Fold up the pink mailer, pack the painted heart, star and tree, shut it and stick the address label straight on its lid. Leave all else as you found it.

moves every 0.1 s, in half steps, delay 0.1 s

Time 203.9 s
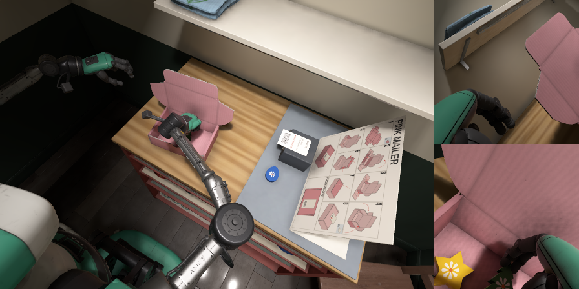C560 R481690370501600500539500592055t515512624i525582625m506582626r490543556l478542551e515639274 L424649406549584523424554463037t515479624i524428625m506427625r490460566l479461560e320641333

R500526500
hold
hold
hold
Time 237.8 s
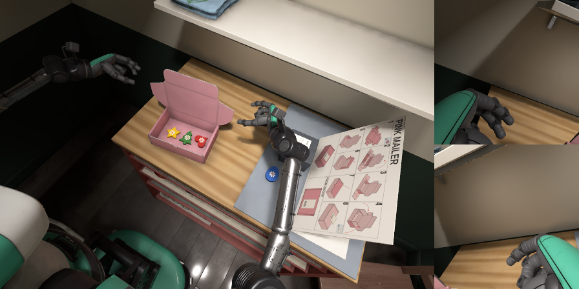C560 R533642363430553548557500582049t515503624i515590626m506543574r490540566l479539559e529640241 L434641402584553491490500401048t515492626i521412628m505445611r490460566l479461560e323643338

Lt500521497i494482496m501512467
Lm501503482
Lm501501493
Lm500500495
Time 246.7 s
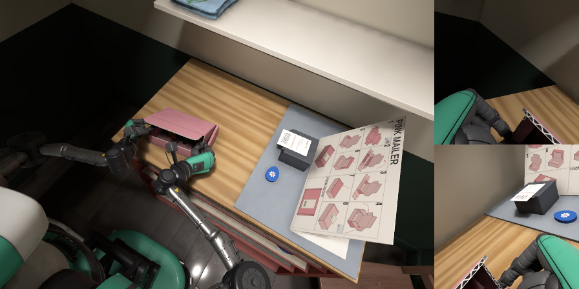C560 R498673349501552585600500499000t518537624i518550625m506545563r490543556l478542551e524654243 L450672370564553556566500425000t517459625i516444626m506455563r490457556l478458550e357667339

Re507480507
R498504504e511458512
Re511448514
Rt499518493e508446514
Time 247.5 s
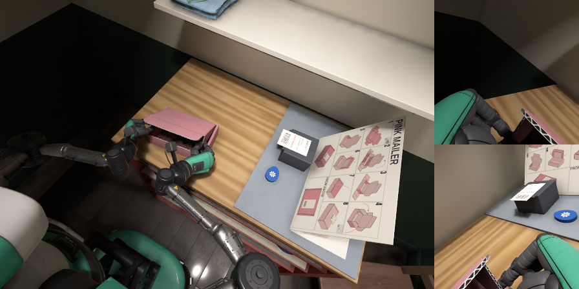C560 R498673349501552585600500499000t518537624i518550625m506545563r490543556l478542551e527636248 L450672370564553556566500425000t517459625i516444626m506455563r490457556l478458550e357667339

hold
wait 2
Lt499489496i502513495
Lt500497499i501503499
Lt500501500i500499500
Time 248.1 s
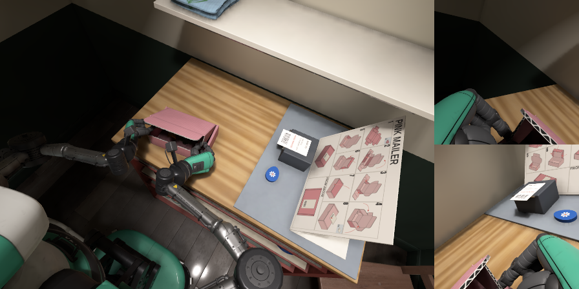C560 R498673349501552585600500499000t518537624i518550625m506545563r490543556l478542551e527634248 L451672370564553556566500425000t516459625i516444626m506455563r490457556l478458550e357667340

Lt500501500i500499500
Lt500502500i500499500
Lt500503500i500499500
Lt499508500i499495499m500500502r500501502l500501501
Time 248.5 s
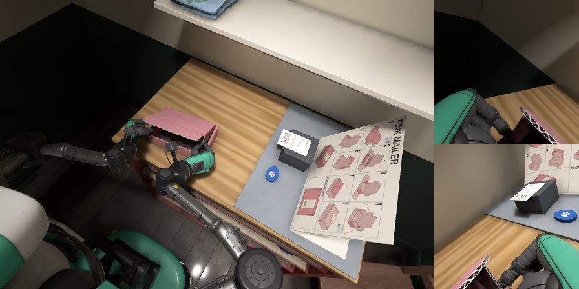C560 R498673349501552585600500499000t518537624i518550625m506545563r490543556l478542551e527634248 L451672370564553555565500424000t517461625i516441626m506455563r490457556l478458550e357667340

L500500500t499512499i499489498m500503504r500504504l501502505
Lt499516500i499483498m500501505r500501505l500501504
Lt499518499i500478497m500501508r500501503l501502504
Lt500518500i501476497r500499505l500501504
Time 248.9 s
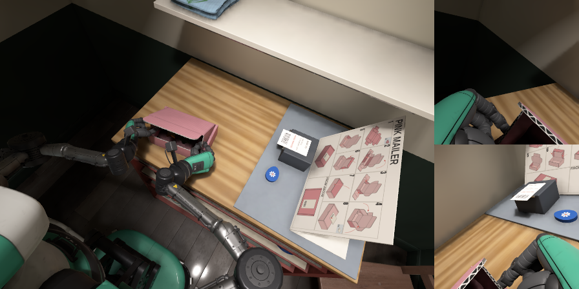C560 R498673349501553585600500499000t517537624i518550625m506545563r490543556l478542551e527634249 L451672370564553555565500424019t515475625i515426625m507457567r490459560l478460554e357667339

R501504501500500500500 Lt500518500i501482500m500500506l501501504
Lt500514500i500493502
Li500501503r500500502
Ll500500501
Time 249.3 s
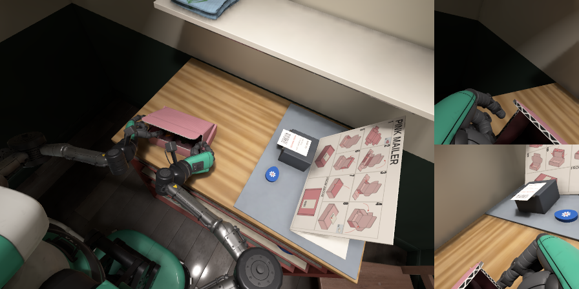C560 R498673349501552585600500499000t517536624i518550625m506545563r490543556l478542551e527634249 L451672370564553555565500424049t515495625i515406625m507457574r490459564l479461559e357667339

Lr500501501
L496500496i500501500r500501501
L485500476
L470498462499502499500
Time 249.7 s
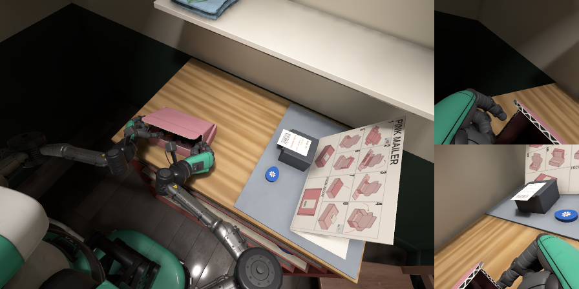C560 R498673349501552585600500499000t517536624i518550625m506545563r490543556l478542551e527634249 L450672369564553555565500424050t515497624i515409626m507457574r490460566l479461559e356668339

R500502500 L449494472493510493500
L431490496486520488500e386470489
Rt500519493i501486494 L424488530476532484500e345434478
L436486557468538481500e340410467
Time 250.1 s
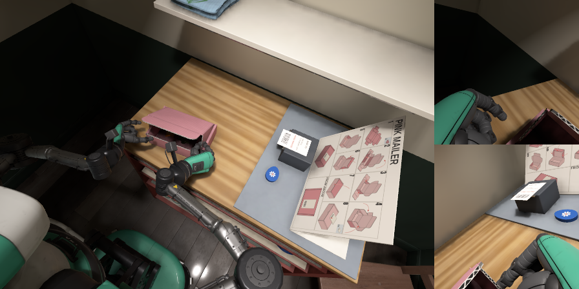C560 R498673349501552585600500499000t517536624i518550625m506545563r490543556l478542551e527634249 L439671364573553544557491418050t515497624i515409626m507457574r490460566l479461559e333662336

L469490578462542483500
L503494593458542485500
L522496603455540484500
L528496606457538486500
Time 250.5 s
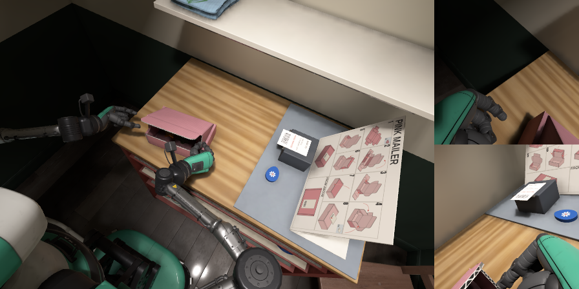C560 R497673349501552585600500499000t517535624i518548625m506545563r490543556l478542551e527634249 L435669380586550506528461412050t515497624i515409626m507457574r490460566l479461559e320650334

Ri501488495 L534498603457536486500
L543500592458532487500
R501502501 L560506564461520493500
L575512533465508500500
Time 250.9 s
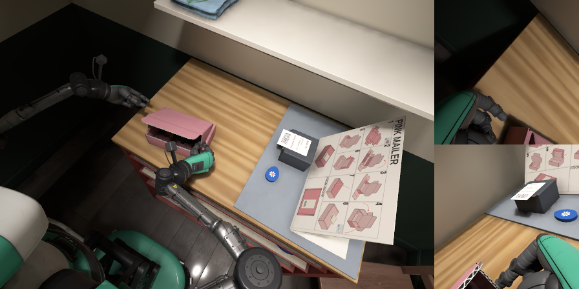C560 R497673349501553585600500499000t519535625i523548625m506545563r490543556l478542551e527634249 L442669399588537470503434425050t515497624i515409626m507457574r490460566l479461559e339653342

L576516505473498506500
L567514489481494507500e563492515
L550512483489494505500
L535510481493496504500
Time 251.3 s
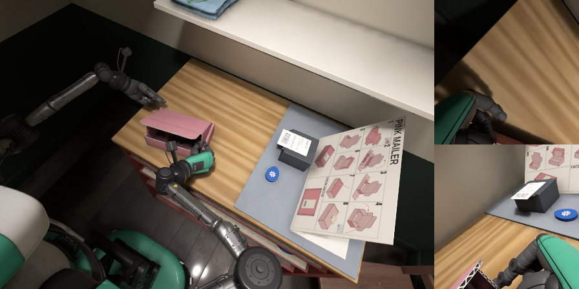C560 R498673349501553585600500499000t519535625i524548625m506545563r490543556l478542551e527634249 L457672399587534463505421439050t515497624i515409626m507457574r490460566l479461559e354652346

L519506488
L506500495499498501500
Rt499521492
hold
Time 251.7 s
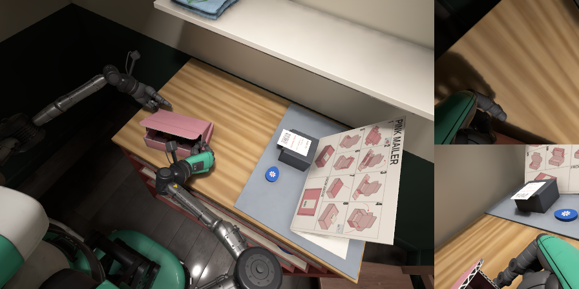C560 R498673350501553585600500499000t519535625i524548625m506545563r490543556l478542551e527634249 L461673397587534464508419441050t515497624i515409626m507457574r490460566l479461559e355652346

Rt499515495i495489495 L494500497500498500500
Rt500504499i499498499 L478500482499488501500
R499500493t500499500i502500500 L463500469497480500500
R497502470t501498500i506501500e506516478 L474500472497484500500
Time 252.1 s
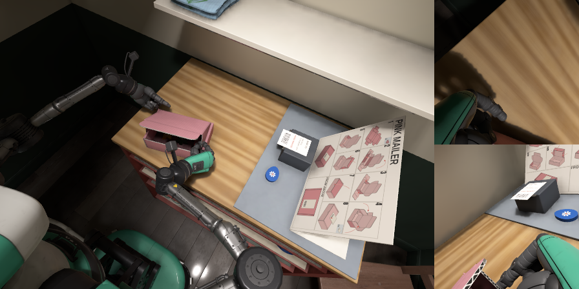C560 R498673350501553585600500499000t518535625i520550625m506545563r490543556l478542551e527634248 L458673395589535469512419442050t515497624i515409626m507457574r490460566l479461559e348653345

R493498446497500503500t500498500i502501500e510530458 L493500484
R494488429491504511500t500498500i502501501e512534445 L504500493
R495474422481508518500t498495499i499509501m500499504r500498502l500499501e510516449
R488454420467508523500t497490500i497514501m500499506r500498506l501498505e507482469
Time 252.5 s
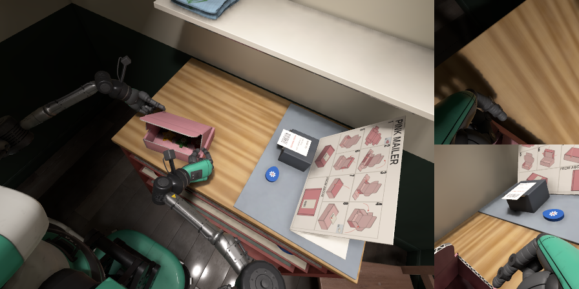C560 R496672337500557582600505497002t519532625i525551626m506545563r490543556l478542551e530639238 L456673392590534473514418444050t515497624i515409626m507457574r490460566l479461559e347654344

R471438431458502517500t497492500i494514500r500500505l500499504
R447432467461484490500t498497500i494509500m500500506r500499503l500499503e494450544
R429436506469466464500t498502500m500500506r500500502l500500502e481446581 L500500500
R423438529475458453500t499504500i497501500r500500502e470444594
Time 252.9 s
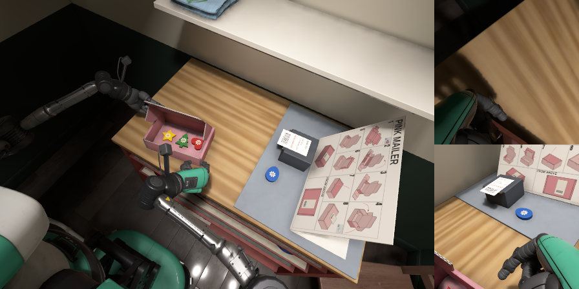C560 R488660326496576565600505500016t516524625i518566626m506544570r490541561l478540555e529630245 L456673392590534473514419444050t515497624i515409626m507457574r490460566l479461559e347654344

R423440532477454450500i497500499r500500502l501500502e461438587
R421442530477454450500r500500502e458416572
R421442527479454448500r500500502l500500502e449388556
R421442527479454448500r500500502l500500502e438374539
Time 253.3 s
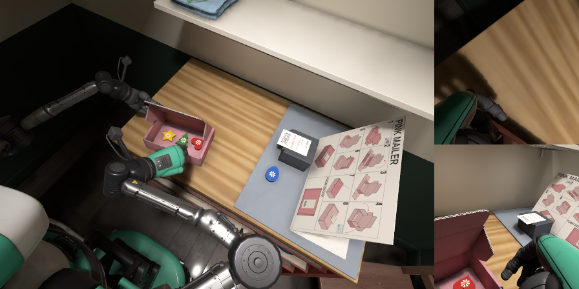C560 R472648332507586551590472534013t515528625i515566625m506544574r490541564l479540557e519612261 L456673392590534473514418444050t515497624i515409626m507457574r490460566l479461559e347654344

R421442527479454451500r500500502e437390526
R421444527479454451500e438420525
R430452525480458456500l501499501e446444521
R459470514488474473500e470472512
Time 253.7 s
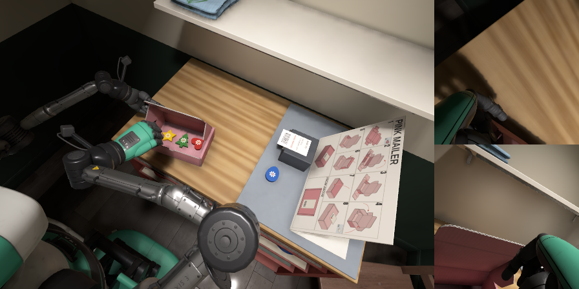C560 R457636338525587542558452566013t515528625i515566625m506544574r490541566l478540559e506593267 L456673392590534473514418444050t515497624i515409626m507457574r490460566l479461559e347654344

R487488504
hold
hold
hold
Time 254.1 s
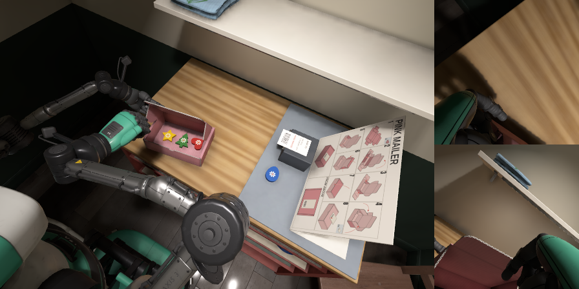C560 R454634339529587541549450571013t515528625i515566625m506544574r490541566l479539560e505592267 L456673392590534473514418444050t515497624i515409626m507457574r490460566l479461559e347654344

hold
Rt500497501i500505501m500500502
Rt499482502i500523500m499504515r499501505l500500502
Rt498461498i500542494m497530537r498511531l500501518
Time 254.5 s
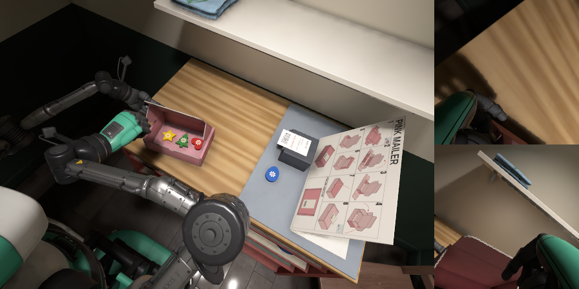C560 R454634339528587541549450571016t515526625i515569626m506544575r490541566l479539560e505592267 L456673392590534473514418444050t515497624i515409626m507457574r490460566l479461559e347654344

Rt499448487i503549486m496559537r494547548l496524541
Rt499456483i505538485m497573520r497581534l490564537
Rt499472483i505521489m500560498r499573510l487582506
Rt501488490i504512492r502542493l492561485
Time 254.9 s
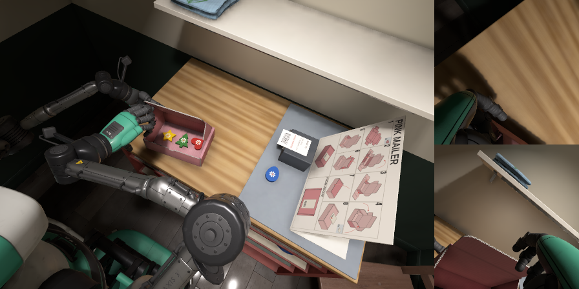C560 R454634339528587541549450571096t514472614i518622613m502609615r485600616l472579606e505592267 L456673392590534473514418444050t515497624i515409626m507457574r490460566l479461559e347654344

Rt502495495m502513495r502516493l499528481
Rr501509495l503509491
R508498523491502508500i500501499l502504496 L503498500496500501500
R521496560475504518500 L507498499490502504500
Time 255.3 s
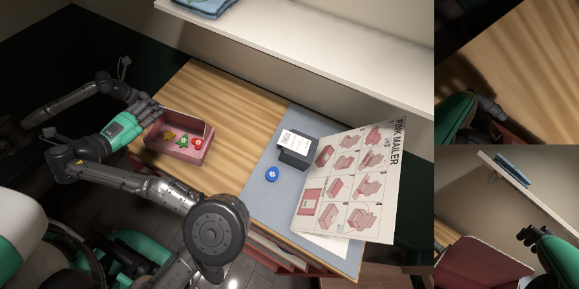C560 R454634339528587540550451572096t515464607i521630607m504630608r488629606l469624584e505593267 L456673392590534473514418444050t515497624i515409626m507457574r490460566l479461559e347653344

R531494586465504524500 L510498499487502504500
R531496591465502527500e486520526 L510500499486502505500
R528496589465502527500e476518533 L507498496489500505500
R524496584465504527500e460518545 L502498493491500503500
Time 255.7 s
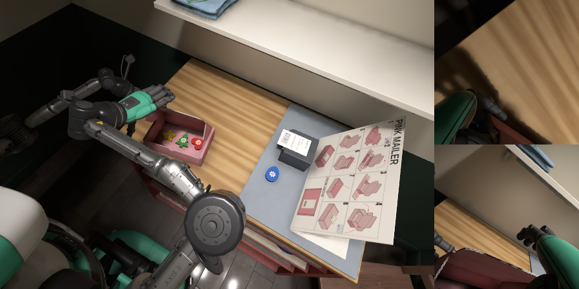C560 R459634356512598517558479579096t516464607i521630607m504630608r488630604l469624584e503598273 L458673392588535468516414452050t515497624i515409626m507457574r490460566l479461559e352653346

R522506576467504526500e456522547 L500496494
R519522567468502525500e450528549
R518534557472500523500e453532544
R516540546477500519500e453532541
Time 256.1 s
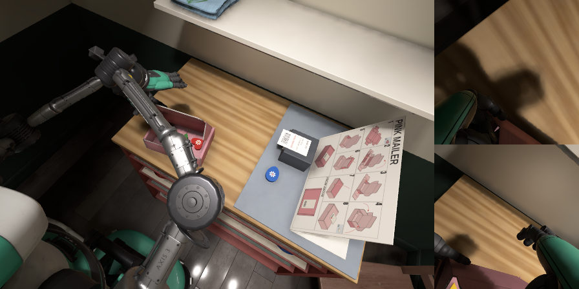C560 R463636371494599491561511578096t516464607i521630607m504630608r488630604l469624584e492603283 L458673391588534468517413454050t515497624i515409626m507457574r490460566l479461559e352653346

R512536533483500514500e461524529
R507528519
R503520509499500501500
R503514506
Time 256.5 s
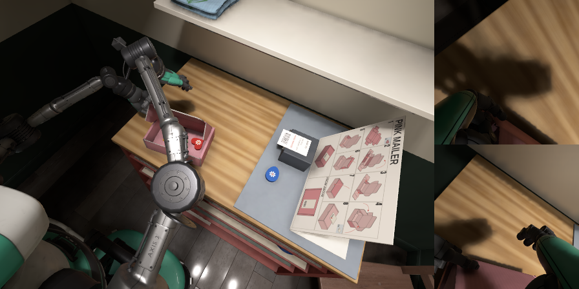C560 R465643377485597481560524577096t516464607i521630607m504630608r488630604l469624584e487607288 L458673391588534467517413454050t515497624i515409626m507457574r490460566l479461559e352653346

R501510504
Rt499500500
hold
hold
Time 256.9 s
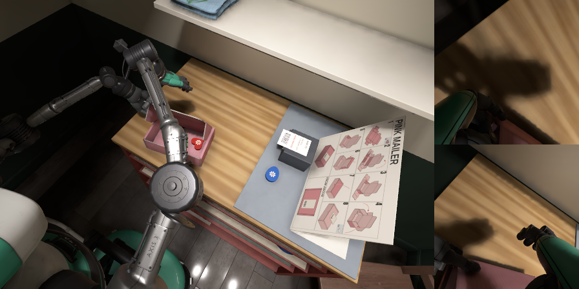C560 R465644377485597481559524577096t515463606i521630607m504630608r488630604l469624584e486608288 L458673391588534468517413454050t515497624i515409626m507457574r490460566l479461559e352653346

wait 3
Rt500500499
L503500503
hold
hold
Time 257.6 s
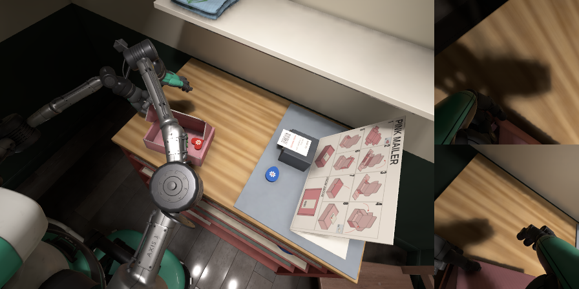C560 R465644377485597481559525577096t515463605i521630607m504630608r488630604l469624584e486608288 L458673391588534467517413454050t515497624i515409626m507457574r490460566l479461559e352653346

Rt501501501
R499508496506502495500 L500500500
R496510487513502490500t501502502 L501498499
R496512481514500489500 L500498497503500500500
R495512480514500489500 L500500497504500499500
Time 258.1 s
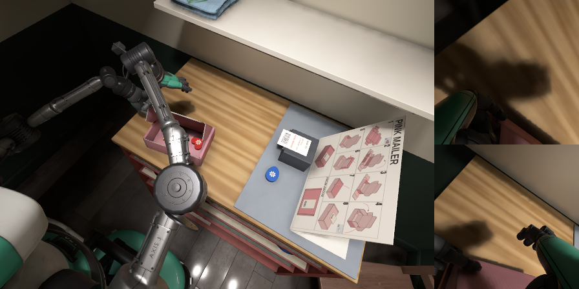C560 R464645375488598486560518578096t515463605i521630607m504630608r488630604l469624584e492607285 L458672391588534468517413454050t515497624i515409626m507457574r490460566l479461559e352653346

R495514480513500488500 L499502499506502497500
R495514480512502489500 L497502497506504497500i499501500
R495514483512502489500 L499502496509504497500
R495516483513500490500t499502502 L499502496510504496500
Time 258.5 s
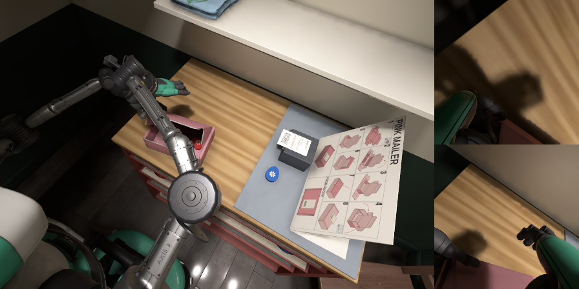C560 R463647371495600495562507578096t516463606i521630607m504630608r488630604l469624584e497606282 L458673390588534468515415449050t515497624i516409626m507457574r490460566l479461559e350653345

R495516483513500490500 L497502497510504496500i499502499
R496516484512500489500 L499502496509504497500
R499512490 L499502499504502499500
Re503496497
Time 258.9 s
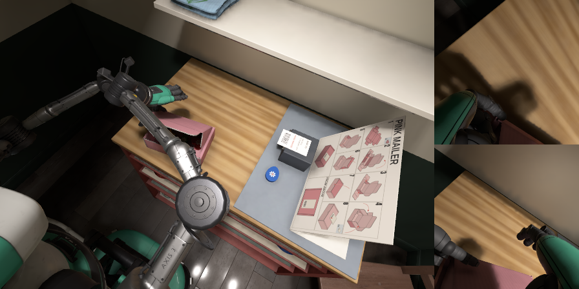C560 R462649368502600503561497579096t514464606i521630607m504630608r488630604l469624584e500606280 L458673389588535468511419443050t515497624i515409625m507457574r490460566l479461559e348654344

hold
Rt501501501 Li499502501
hold
R503510503503500497500 L500500497
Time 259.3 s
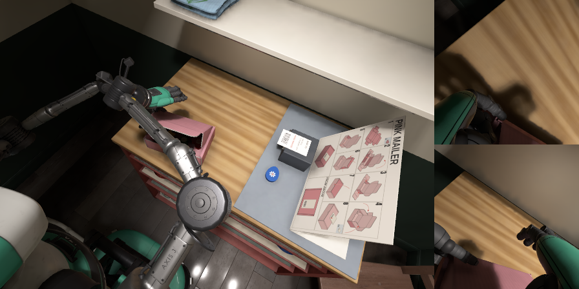C560 R462650368502600503561497579096t514464607i521630607m504630608r488630604l469624584e500606280 L458673389588534468511419443050t515497624i515409625m507457574r490460566l479461559e348654344

R503516503504500496500t501501500
R504520502506502495500t502501500 L499500496i498502500
R503522503509502495500 L499502496i498503500
R503524503510502493500 L500502494
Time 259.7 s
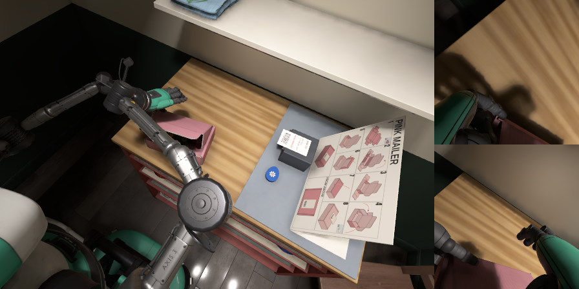C560 R462652367504600506561493579096t512463605i521630607m504630608r488630604l469624584e501606279 L457673389588534468511419442051t515497624i516407625m507457574r490460566l479461559e347654344

R503524503512502492500t505502502 Li497506500
R503526503512502489500t506503503 L499504496
R501528504512502489500t507503503 Li496509501
R501528504512502489500t508503503 Li495510501
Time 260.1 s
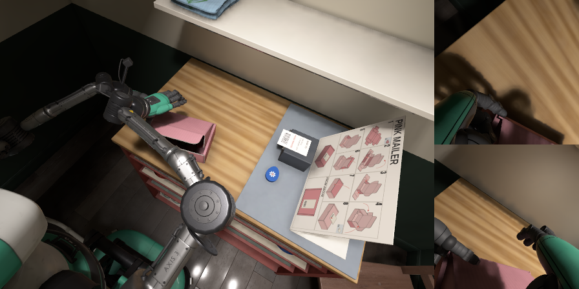C560 R463656367509599513560484579096t516464606i521630607m504630608r488630604l469624584e502608279 L457673388588534468511419442049t515497624i515409625m507457574r490460566l479461559e347654344

R497520497513502490500t504502502e496494501
R497514491513502490500e497494500
R496512493512500492500t500501501 Li500501500
R499510496507500493500t499500501 Li500500499
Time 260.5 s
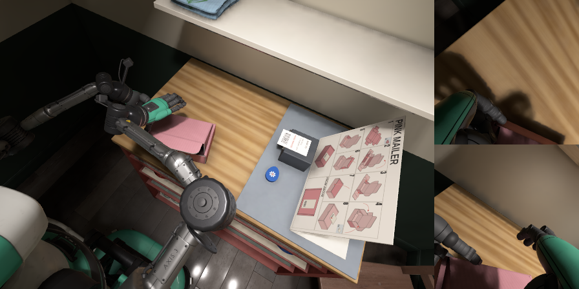C560 R462659367515597521559474577096t519465607i521630607m504630608r488630604l469624584e502607279 L457673388588534468511419443047t515497624i513414626m507457574r490460566l479461559e347654344

R500504500t498500500 Li501499499
R500502500 Li501498500
Rt497501500 Li502497500
Li501497500
Rt497500500 Li501498500
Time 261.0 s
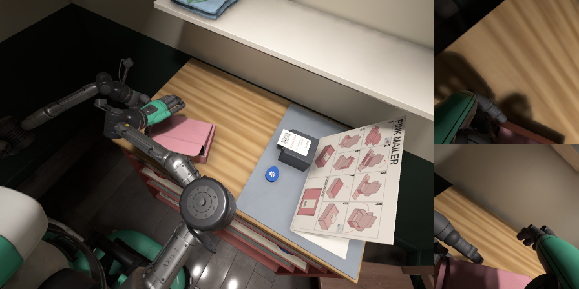C560 R462660367517596522559472576096t517464606i521630607m504630608r488630604l469624584e502607279 L457673388588534468511418443049t515497624i515410625m507457574r490460566l479461559e347654344

Rt497500500
L500498497
L500498497
Rt498500500
L500500500
hold
